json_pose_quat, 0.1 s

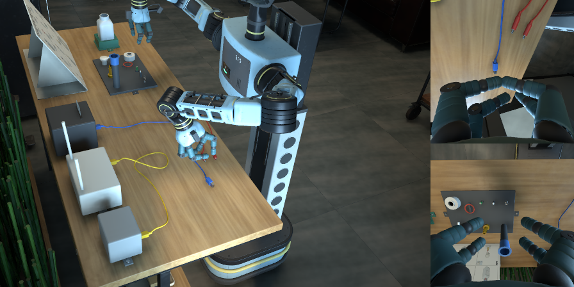R 336 -370 1040, 0 0 -100, 0 100 0, 54, tips 19 -35 118, 19 35 118, -19 35 118, -19 -36 118. L 346 251 948, -40 15 -90, -91 -21 37, 0, tips 19 6 109, 19 -7 109, -19 6 120, -19 30 128. Base. Camera 815 1183 1863, -37 -68 -64, -90 43 7
{"right": {"position": [0.336, -0.370, 1.040], "rotation": [0.000, 0.000, 1.000, 0.000], "gripper": 0.054, "thumb": [0.019, -0.035, 0.118], "index": [0.019, 0.035, 0.118], "middle": [-0.019, 0.035, 0.118], "ring": [-0.019, -0.036, 0.118]}, "left": {"position": [0.346, 0.251, 0.948], "rotation": [0.072, 0.749, -0.625, -0.208], "gripper": 0.000, "thumb": [0.019, 0.006, 0.109], "index": [0.019, -0.007, 0.109], "middle": [-0.019, 0.006, 0.120], "ring": [-0.019, 0.030, 0.128]}, "base": [0.000, 0.000, 0.000]}

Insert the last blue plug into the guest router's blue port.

{"right": {"position": [0.336, -0.370, 1.041], "ring": [-0.019, -0.035, 0.118]}, "left": {"position": [0.345, 0.251, 0.942], "thumb": [0.019, 0.004, 0.108], "index": [0.019, -0.004, 0.108], "ring": [-0.019, 0.036, 0.131]}}
